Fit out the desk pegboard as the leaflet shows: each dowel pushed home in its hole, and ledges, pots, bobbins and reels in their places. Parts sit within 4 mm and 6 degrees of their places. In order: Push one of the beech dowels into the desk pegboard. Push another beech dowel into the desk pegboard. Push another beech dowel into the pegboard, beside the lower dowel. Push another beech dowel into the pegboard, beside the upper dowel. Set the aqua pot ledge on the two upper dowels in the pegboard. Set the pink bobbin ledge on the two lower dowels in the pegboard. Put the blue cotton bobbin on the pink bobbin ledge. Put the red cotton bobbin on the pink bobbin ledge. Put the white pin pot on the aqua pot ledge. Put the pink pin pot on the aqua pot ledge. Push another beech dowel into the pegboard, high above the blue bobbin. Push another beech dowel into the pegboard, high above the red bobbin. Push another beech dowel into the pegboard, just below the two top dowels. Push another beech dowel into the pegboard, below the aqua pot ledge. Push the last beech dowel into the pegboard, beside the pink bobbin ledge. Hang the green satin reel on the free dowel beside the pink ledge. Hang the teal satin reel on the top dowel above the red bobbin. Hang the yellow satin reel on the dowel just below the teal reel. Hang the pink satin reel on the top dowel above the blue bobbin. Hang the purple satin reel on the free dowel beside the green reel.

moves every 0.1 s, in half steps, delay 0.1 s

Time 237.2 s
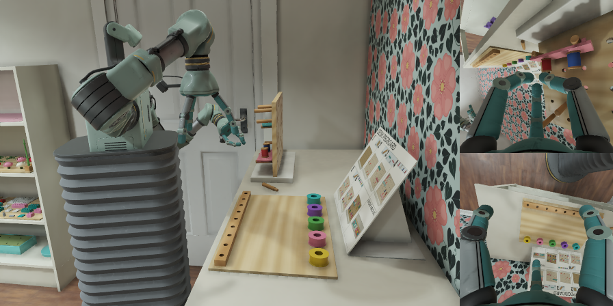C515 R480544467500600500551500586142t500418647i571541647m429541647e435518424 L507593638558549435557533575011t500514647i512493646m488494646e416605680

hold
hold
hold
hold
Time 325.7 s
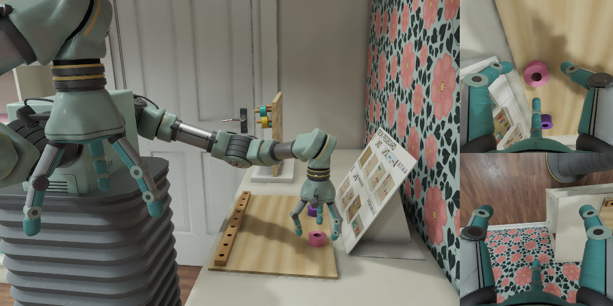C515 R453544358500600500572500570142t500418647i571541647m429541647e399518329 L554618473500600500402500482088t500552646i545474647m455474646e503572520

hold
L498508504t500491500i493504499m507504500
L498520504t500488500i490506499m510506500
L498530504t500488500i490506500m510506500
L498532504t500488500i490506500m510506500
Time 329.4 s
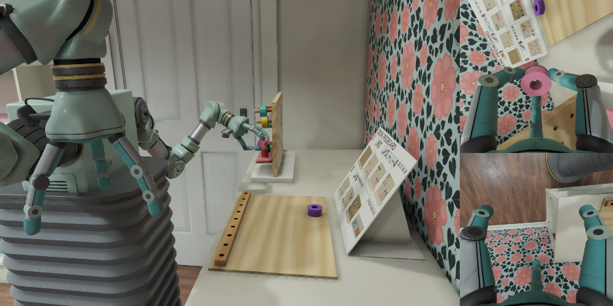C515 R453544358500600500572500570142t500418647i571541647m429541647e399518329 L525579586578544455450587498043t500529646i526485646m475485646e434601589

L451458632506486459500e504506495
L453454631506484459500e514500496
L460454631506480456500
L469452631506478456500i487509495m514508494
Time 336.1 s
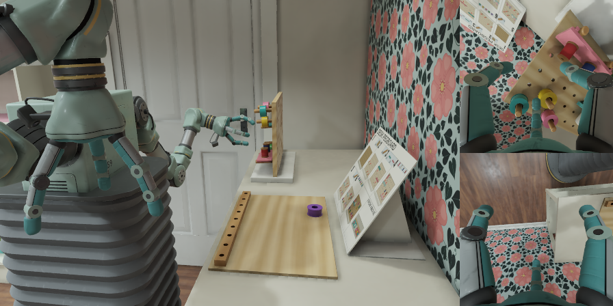C515 R453544358500600500572500570142t500418647i571541647m429541647e399518329 L514579614593530479481589541087t500552647i544475647m455474646e436608580

L551546378525510538500e508504493
L555544378525510538500e517494501
L559540381524512537500e530484510
L562536381522512536500e544474515
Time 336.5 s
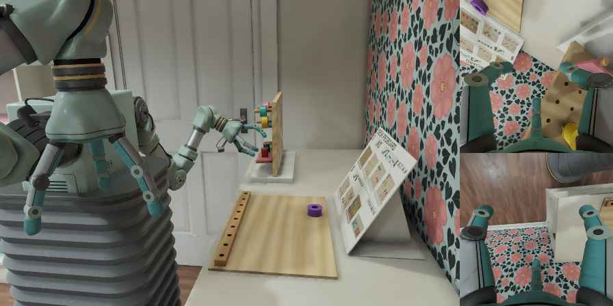C515 R453544358500600500572500570142t500418647i571541647m429541647e399518329 L522588594583553481464576555087t500552647i544475647m455474646e437610579

L563534383522512536500e558466519
L564532385521512534500e571458518
L566532388521514534500e583452513
L567532390518514534500e594448504
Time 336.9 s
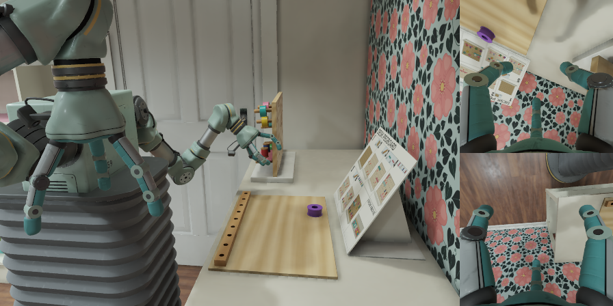C515 R453544358500600500572500570142t500418647i571541647m429541647e399518329 L533595572567572485454557568087t500552647i544475647m455474646e445605581

L566532393518516534500e606446490
L567530394518516534500e615448473
L567530394517516536500e619452454
L569532393517518536500e621454434
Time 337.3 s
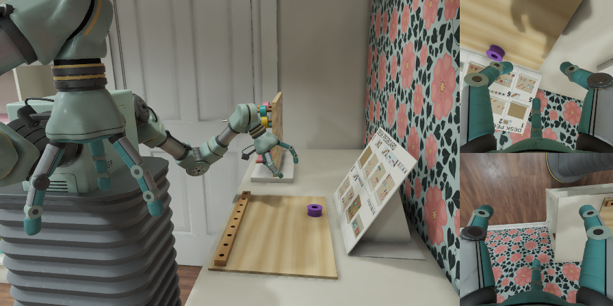C515 R453544358500600500572500570142t500418647i571541647m429541647e399518329 L544601555551585488450540577087t500552647i544475647m455474646e461597580

L567534394515518537500e618456417
L563534399515520537500e610458408
L557534405514520536500e601452409
L549532415513520534500e588450414
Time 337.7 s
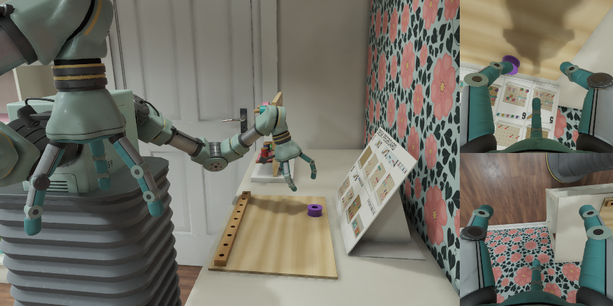C515 R453544358500600500572500570142t500418647i571541647m429541647e399518329 L554608538530595492452522585087t500552647i544475647m455474646e480589569

L542532426512518532500e576452412
L535532437510516532500
L529532443508516528500
L522526454506514525500
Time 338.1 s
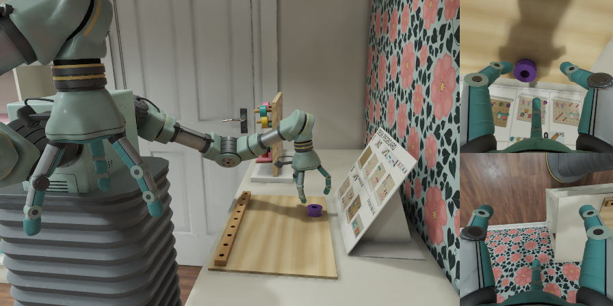C515 R453544358500600500572500570142t500418647i571541647m429541647e399518329 L561614525511599497458507591087t500552647i544475647m455474646e493581555

L514520466504510519500
L505512481504506511500
L499504491
L497500499
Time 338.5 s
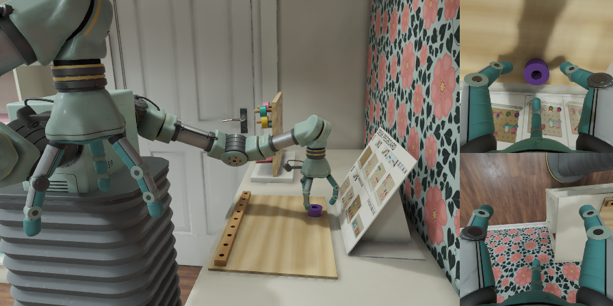C515 R453544358500600500572500570142t500418647i571541647m429541647e399518329 L563617520500600500463500593087t500552647i544475647m455474646e499577543

hold
hold
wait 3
L495496503
hold
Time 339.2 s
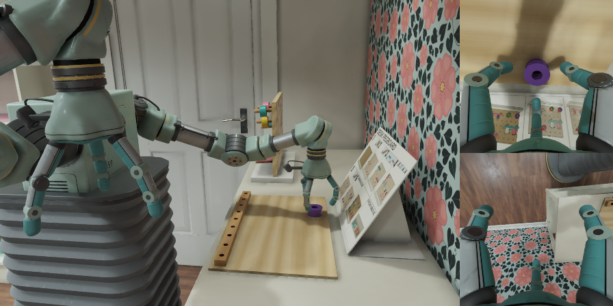C515 R453544358500600500572500570142t500418647i571541647m429541647e399518329 L564617520500600500463500593087t500552647i544475647m455474646e499577542

hold
hold
hold
L495510503t500491500i493504500m507504500
L495522503t500488500i490506500m511506500
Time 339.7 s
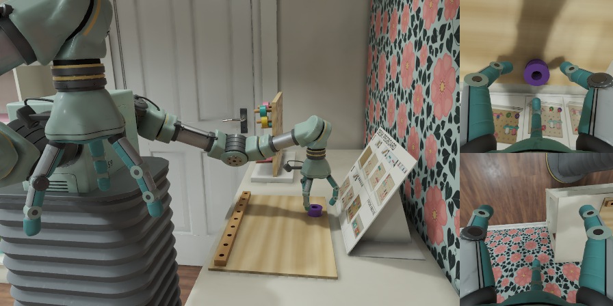C515 R453544358500600500572500570142t500418647i571541647m429541647e399518329 L563617520500600500463500593086t500551647i544475647m455474646e499577543

L495532503t500488500i490506500m511506500
L495534503t500488500i489506500m510506500
L497526502t500488500i489506500m510506500
L497516502t500498499i496502499m503502499
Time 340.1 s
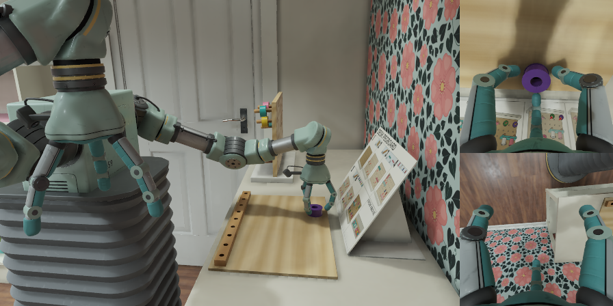C515 R453544358500600500572500570142t500418647i571541647m429541647e399518329 L563623520500600500463500593057t500535647i532482647m468481647e498579542

L497508502t500494498i491505497m509505498
L497500502t500499500i499500500m501501500
L497486502497500499500t500494500i493504499m506503499
L496472505496498498500t500490497i488507496m512507496
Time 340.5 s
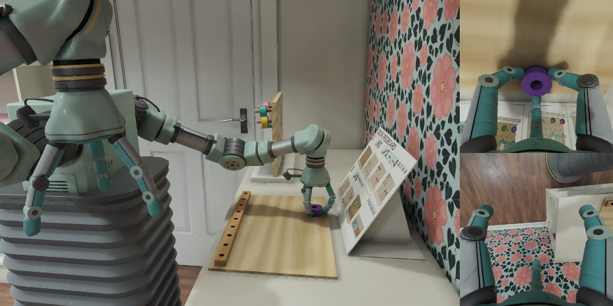C515 R453544358500600500572500570142t500418647i571541647m429541647e399518329 L563624520500600500463500593047t500531646i527484646m472484646e497580542

L493460509492492495500t500487496i483510493m516509494
L489454513487486494500
L481456523478478490500t500488496
L474460530471472487500
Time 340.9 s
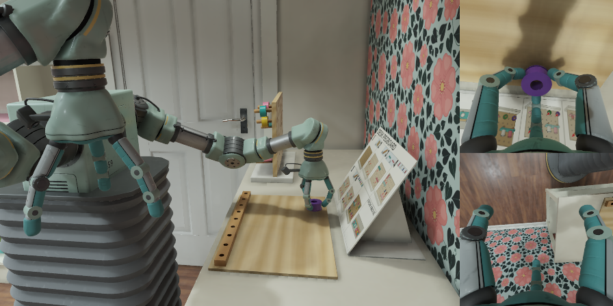C515 R453544358500600500572500570142t500418647i571541647m429541647e399518329 L562619521503600495459505591043t500530646i526485646m474485646e497579545

L465464540468468486500
L459462544466468486500e445532580
L451458551462468488500
L442452556461468489500
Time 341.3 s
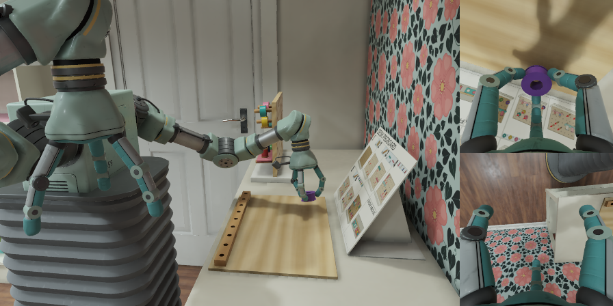C515 R453544358500600500572500570142t500418647i571541647m429541647e399518329 L558613526513597479445524580043t500530646i526485646m474485646e490583558

L433446564461468489500
L425442569461470489500e407516598
L419438575461472489500e398514594
L412436579459472490500e390512589
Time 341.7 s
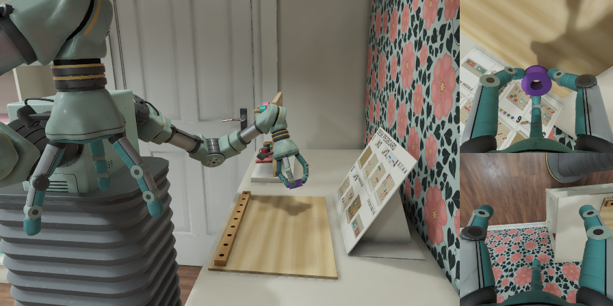C515 R453544358500600500572500570142t500418647i571541647m429541647e399518329 L548604536524589462434544561043t500530646i526486646m474485646e477587575

L411436584460474491500e386508583
L409438585462476490500e384508570
L411440589463476489500e384512556
L412444590463476489500e387518540
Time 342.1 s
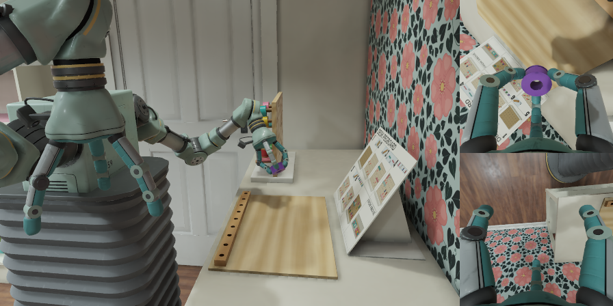C515 R453544358500600500572500570142t500418647i571541647m429541647e399518329 L534594549536577447430559539043t500530646i526486646m474485646e458589589

L415452596463474489500e392526526
L419458598462474488500e400532509
L428470602464472487500i484508494e411542493
L438482603463470485500
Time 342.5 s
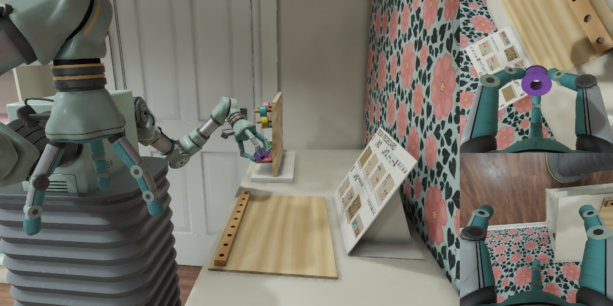C515 R453544358500600500572500570142t500418647i571541647m429541647e399518329 L521586565549562439430570515043t500530646i526486646m474485646e440592595

L452498599465468484500
L466512591466468483500
L479518573472472484500
L487518557477478488500
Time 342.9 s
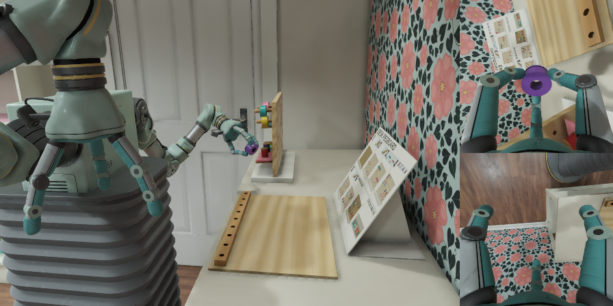C515 R453544358500600500572500570142t500418647i571541647m429541647e399518329 L514585580565545438436576489043t500529646i525485646m474485646e429600591

L493512535486486492500
hold
hold
hold
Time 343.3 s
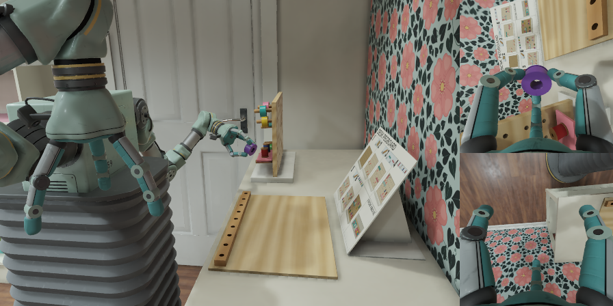C515 R453544358500600500572500570142t500418647i571541647m429541647e399518329 L513587586571537440441578477043t500529646i524485646m474485646e426605586

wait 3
L500498500e509502495
hold
Li486509495
L499498498
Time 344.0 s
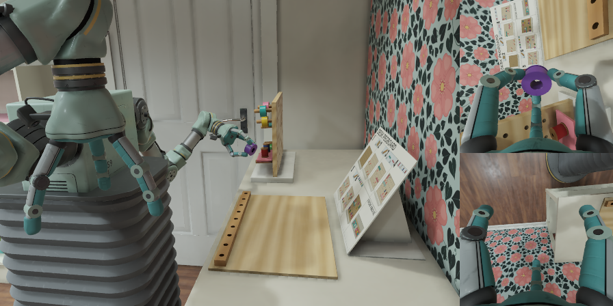C515 R453544358500600500572500570142t500418647i571541647m429541647e399518329 L514587586571537440441578477043t500529646i524485646m474485646e427606586

hold
hold
hold
Lt500489496i487508494m513508495 B500503501
B501511503
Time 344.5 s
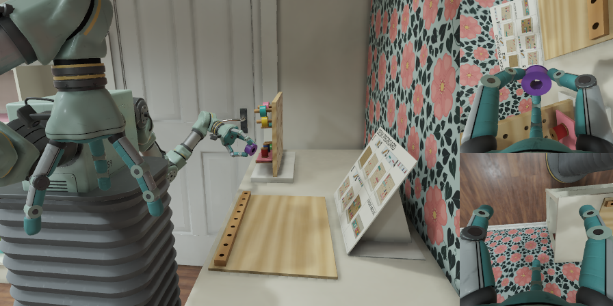C515 R453544358500600500572500570142t500418647i571541647m429541647e399518329 L514587586571537440441578477043t500529646i525485646m474485646e427606586

B502522506
B503533509
Lm514508495 B503543511
B504551514
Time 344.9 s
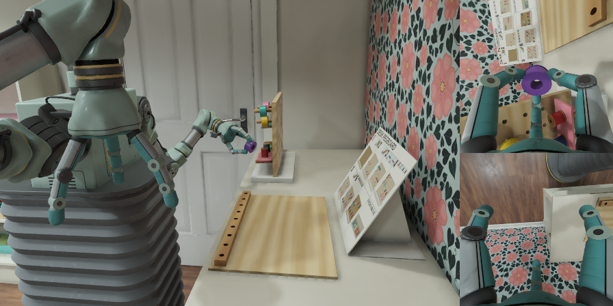C515 R458544368500600501570500571142t500418647i571541647m429541647e404518336 L514586597573537442442578476043t500529646i525485646m474485646e428606594

B504558516
B504562517
B504565518
B504566518
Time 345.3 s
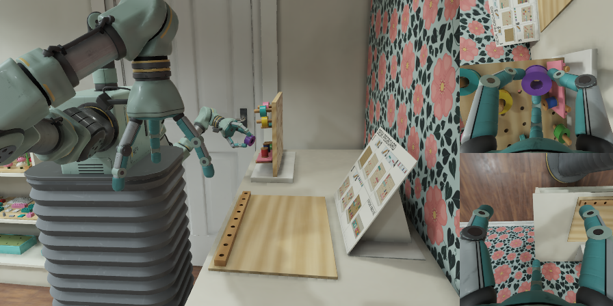C515 R469544396500600500567500574142t500418647i571541647m429541647e415518359 L515587627575537445443578474043t500529646i525485646m474485646e428606618

B505565518
B505562517
B504557516
B503550514
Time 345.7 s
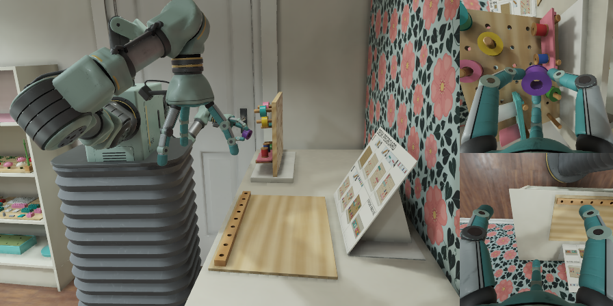C515 R480543426500600500563500578142t500418647i571541647m429541647e428518386 L513587659578537449444577470043t500529646i525485646m474485646e427606645

B503541511
B502531508
B502520506
B501509503
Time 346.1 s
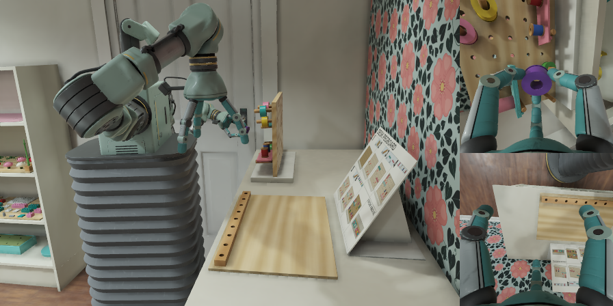C515 R485543444500600500561500580142t500418647i571541647m429541647e435518405 L511587678579537451445577469043t500529646i525485646m474485646e426606663

hold
hold
hold
hold
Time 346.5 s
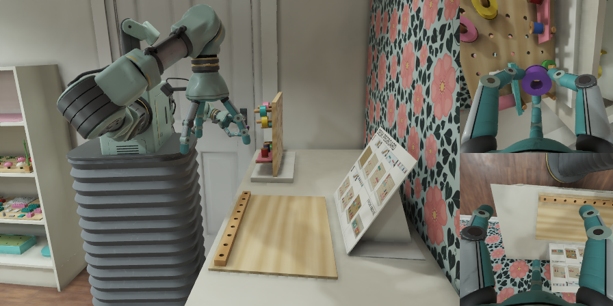C515 R486544444500600500560500580142t500418647i571541647m429541647e436518407 L511586678579537452445578469043t500529646i525485646m474485646e426606666

hold
Li487509494
hold
hold
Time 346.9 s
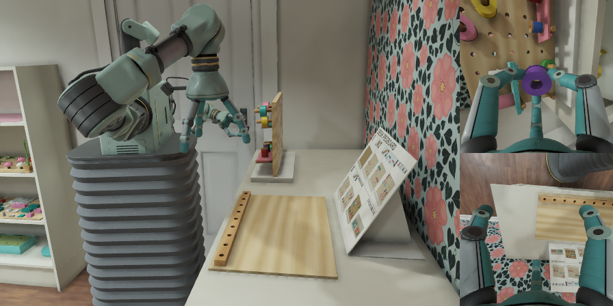C515 R486544445500600500560500580142t500418647i571541647m429541647e436518407 L511587679579537452445578469043t500529646i525486646m474485646e426606666

hold
L504506511495494499500
L513518525488488500500
L525528541480478498500t500488495
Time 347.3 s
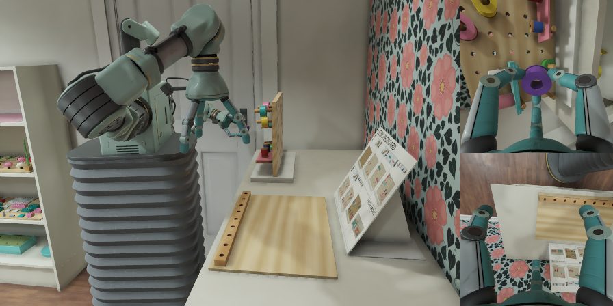C515 R485544444500600500560500580142t500418647i571541647m429541647e436518407 L512587680580536452446577467043t500529646i525486646m474485646e426606665

L534532549475472497500
L544532550469468495500
L551530549467468492500i486509494e564526459
L553530545465470488500e569526456
